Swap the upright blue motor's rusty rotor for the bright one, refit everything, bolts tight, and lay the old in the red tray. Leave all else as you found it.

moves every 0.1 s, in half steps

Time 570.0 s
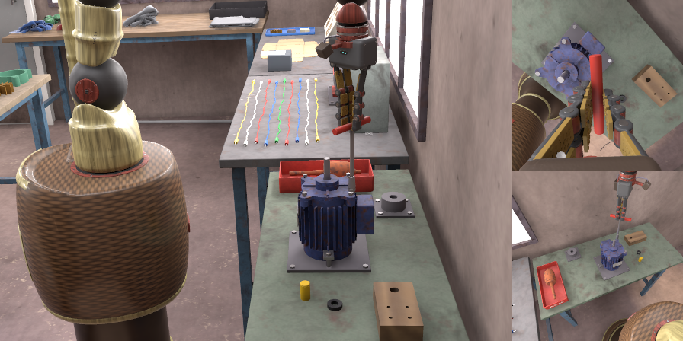C523 R543614577500600500567500426013e450499594

R496496501500388500500
R498496500500388500500
R498496502500388500500
R498496502500388500500
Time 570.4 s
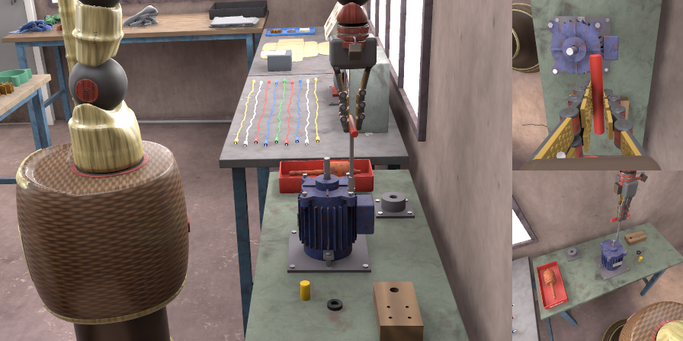C523 R543614577500600500600500498013e450499594

R496496501500388500500
R496496501502394500500
R498496500502432498500
R498496500
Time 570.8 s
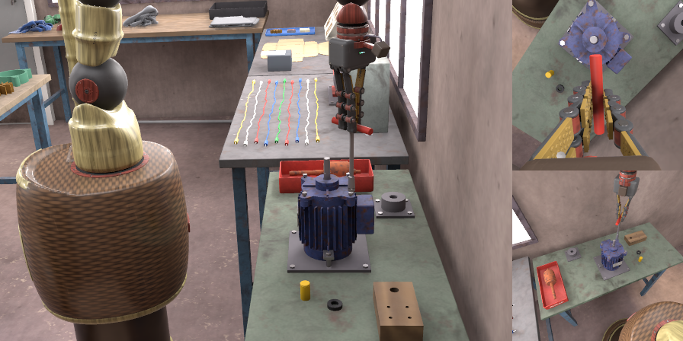C523 R543614577501600500577499564013e450499594

R496496501500496500500
hold
hold
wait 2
R496494501
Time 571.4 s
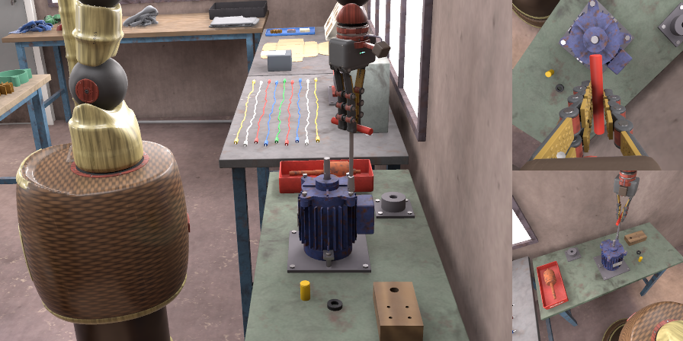C523 R543614577500600500577500564013e450499594

hold
hold
R498494500
hold
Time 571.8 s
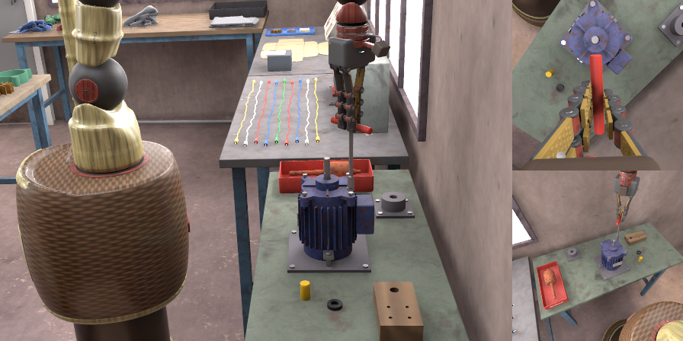C523 R543614577500600500577500564013e450499594

hold
R498502500
R498506498
R498512498
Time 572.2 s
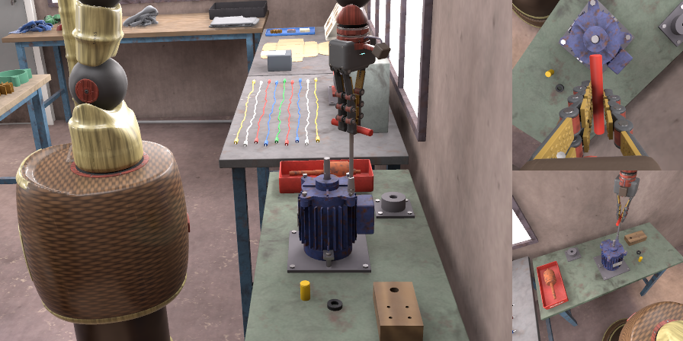C523 R543615576500600500577500564013e450499593

R496514501
R496510501
hold
hold
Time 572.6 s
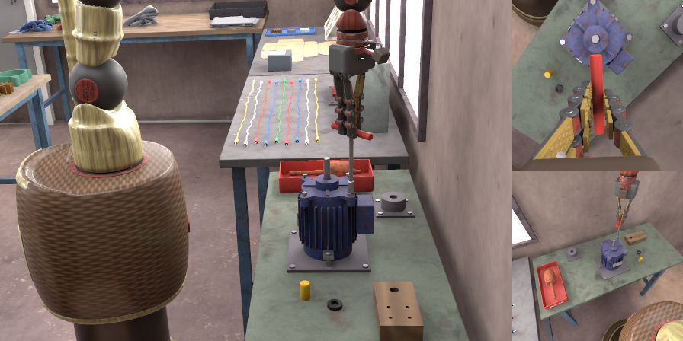C523 R543617576500600500577500564013e451500593

R498498500498546500500
R498498502498590500500
R496498503498610500500
R496498501500612500500
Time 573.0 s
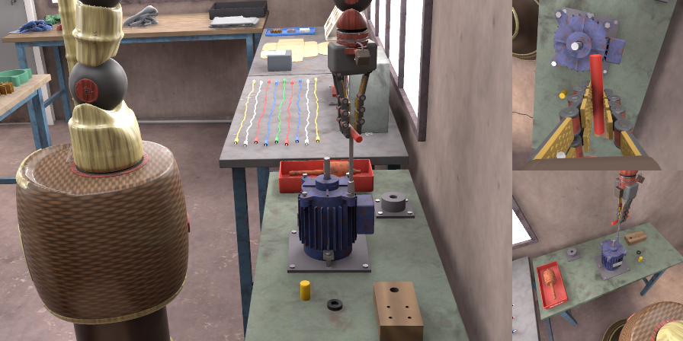C523 R543617576500600500598500517013e451500593

R498498500500612500500
R498498500500612500500
R498498500500612500500
R498498500500614498500
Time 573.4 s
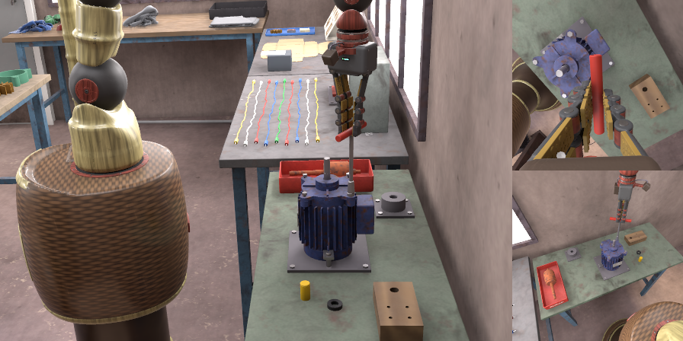C523 R543617576500600500580500440013e451500593

R498498500500614498500
R498498500498612498500
R498498500498612500500
R498498500500612500500
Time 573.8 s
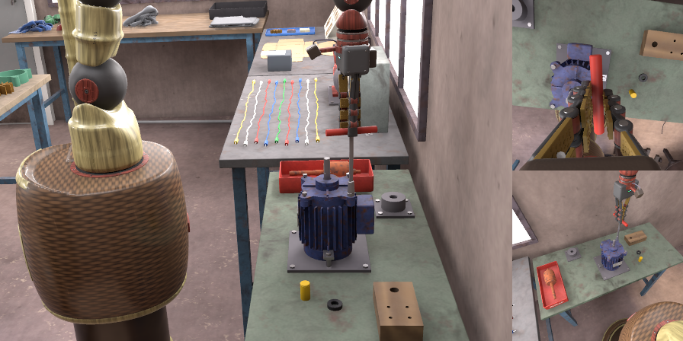C523 R543617577500600500500500400013e451500593

R498498500500612498500
R498498500500612498500
R498498500498612498500
R498498500498612500500
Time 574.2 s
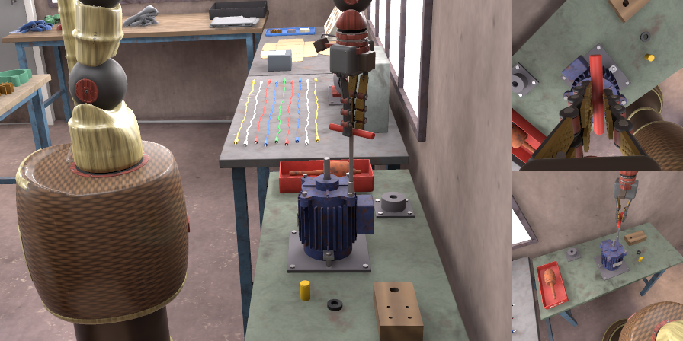C523 R543617577500600500427500432013e451500593

R498498498498612500500
R498498498498612498500
R498498498498612498500
R498498498498612500500
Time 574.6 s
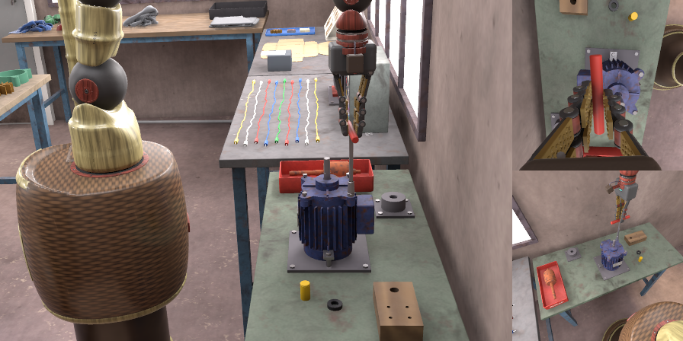C523 R543617577500600501400500507013e451500593

R498498498498614500500
R498498500498614500500
R496498501498612500500
R496498501498612500500
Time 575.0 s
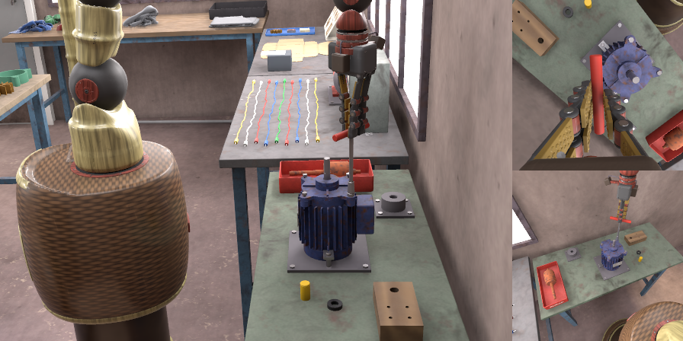C523 R543617577500600501438500578013e451500593

R496498501498612500500
R498496500498604502500
R498484500498566502500
R498474500498518500500
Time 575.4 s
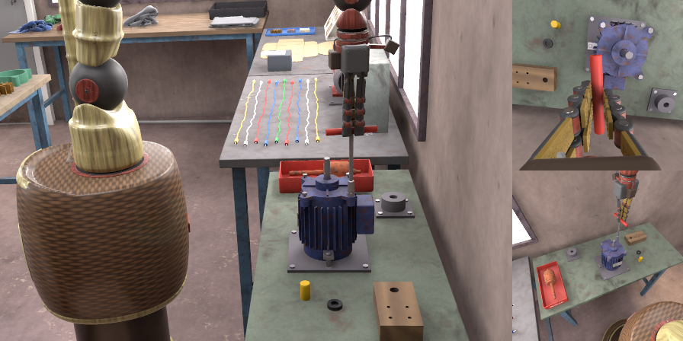C523 R543617577500600500491500600014e451500593

R496474501500460500500
R496486501500414500500
R498496500500392500500
R500498502500388500500
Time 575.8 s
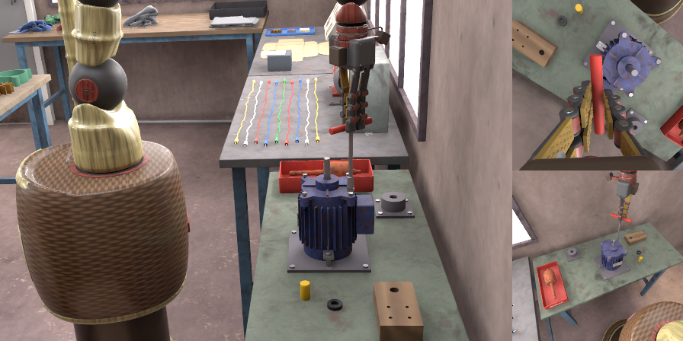C523 R543614576500600500436500577013e450499594

R498496500502388500500
R496494501502388500500
R496494501500388500500
R498496500500388498500
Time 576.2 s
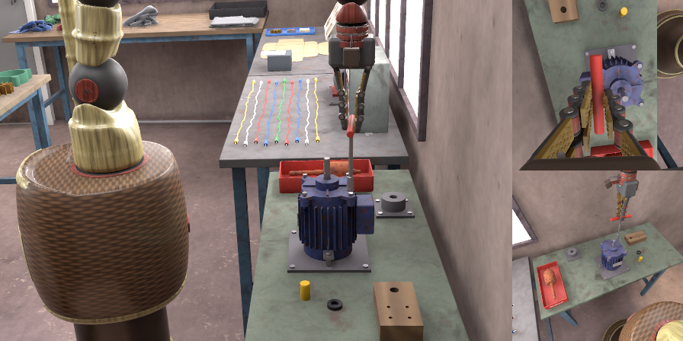C523 R543614576500600500400500506013e450499594

R498496502500388500500
R498496500500388500500
R498496500500388500500
R496496501500388500500
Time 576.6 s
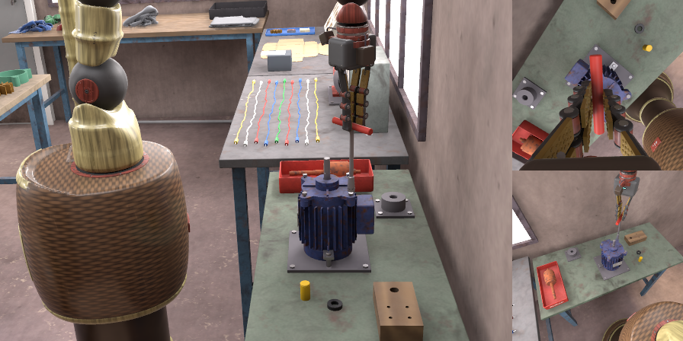C523 R543614576500600500427500431013e450499594

R496496501500388500500
R498496500500386500500
R498496500500386500500
R498496502500388500500
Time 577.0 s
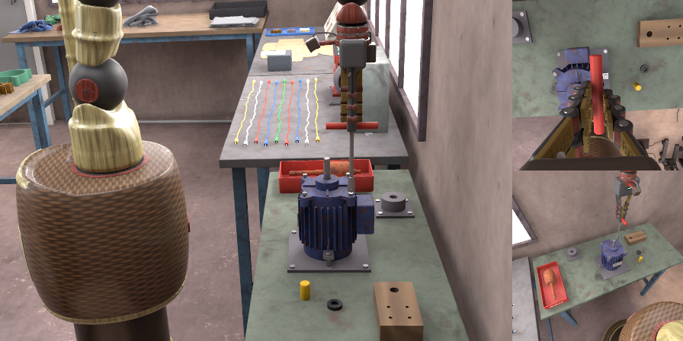C523 R543614576500600500502500400013e450499594

R496496503500388500500
R496496501500388500500
R498496500502388500500
R498496500502388500500
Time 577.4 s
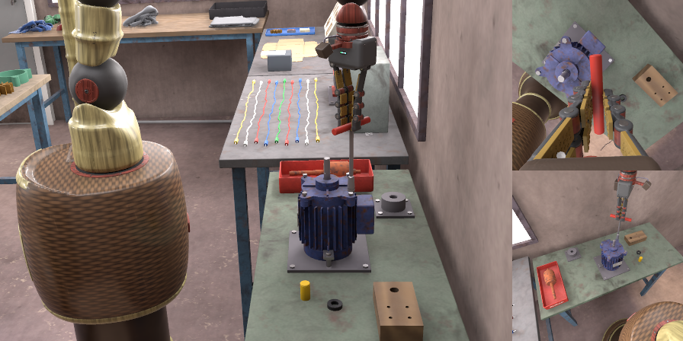C523 R543614576500600500574500433013e450499594

R498496500500388500500
R498496500500388498500
R498496502500388498500
R496496501500388500500
